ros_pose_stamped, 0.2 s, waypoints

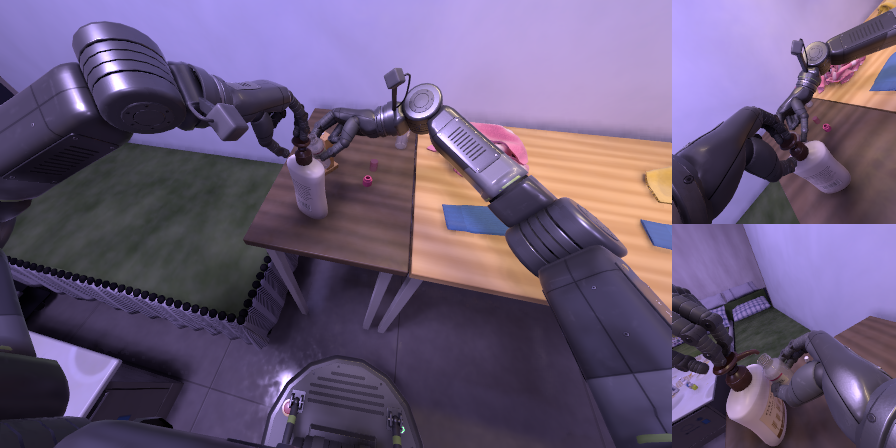R 583 120 144, -49 67 -55, 75 65 11, 29, tips 14 24 124, 23 67 126, 5 67 125, -10 43 56, -22 42 51. L 505 151 213, 29 -16 -94, -82 47 -33, 29, tips 15 -25 124, 24 -69 125, 6 -69 124, -10 -40 66, -21 -39 60. Base. Camera 163 13 459, 57 10 -81, 14 -99 -3
right_pose: {position: {x: 0.5834, y: 0.1204, z: 0.1440}, orientation: {x: -0.343, y: -0.812, z: -0.241, w: 0.407}}
right_gripper: {position: 0.0286}
right_thumb: {thumb_x: 0.0143, thumb_y: 0.0238, thumb_z: 0.1242}
right_index: {index_x: 0.0230, index_y: 0.0673, index_z: 0.1257}
right_middle: {middle_x: 0.0053, middle_y: 0.0675, middle_z: 0.1248}
right_ring: {ring_x: -0.0103, ring_y: 0.0430, ring_z: 0.0559}
right_little: {little_x: -0.0221, little_y: 0.0416, little_z: 0.0507}
left_pose: {position: {x: 0.5054, y: 0.1506, z: 0.2126}, orientation: {x: -0.495, y: 0.853, z: -0.144, w: 0.084}}
left_gripper: {position: 0.0287}
left_thumb: {thumb_x: 0.0150, thumb_y: -0.0252, thumb_z: 0.1241}
left_index: {index_x: 0.0235, index_y: -0.0691, index_z: 0.1253}
left_middle: {middle_x: 0.0063, middle_y: -0.0687, middle_z: 0.1243}
left_ring: {ring_x: -0.0099, ring_y: -0.0402, ring_z: 0.0662}
left_little: {little_x: -0.0214, little_y: -0.0392, little_z: 0.0598}
base: {forward: 0.0000, left: 0.0000, turn_left: 0.000}

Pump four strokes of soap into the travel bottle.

right_pose: {position: {x: 0.5844, y: 0.1203, z: 0.1442}, orientation: {x: -0.343, y: -0.812, z: -0.241, w: 0.406}}
right_gripper: {position: 0.0141}
right_thumb: {thumb_x: 0.0172, thumb_y: 0.0539, thumb_z: 0.1142}
right_index: {index_x: 0.0210, index_y: 0.0493, index_z: 0.1198}
right_middle: {middle_x: 0.0056, middle_y: 0.0546, middle_z: 0.1199}
right_ring: {ring_x: -0.0106, ring_y: 0.0425, ring_z: 0.0557}
right_little: {little_x: -0.0217, little_y: 0.0417, little_z: 0.0510}
left_pose: {position: {x: 0.5064, y: 0.1507, z: 0.2221}, orientation: {x: -0.496, y: 0.855, z: -0.133, w: 0.078}}
left_gripper: {position: 0.0281}
left_thumb: {thumb_x: 0.0153, thumb_y: -0.0257, thumb_z: 0.1243}
left_index: {index_x: 0.0235, index_y: -0.0674, index_z: 0.1252}
left_middle: {middle_x: 0.0062, middle_y: -0.0679, middle_z: 0.1261}
left_ring: {ring_x: -0.0099, ring_y: -0.0403, ring_z: 0.0664}
left_little: {little_x: -0.0212, little_y: -0.0394, little_z: 0.0601}
base: {forward: -0.0002, left: -0.0001, turn_left: 0.000}
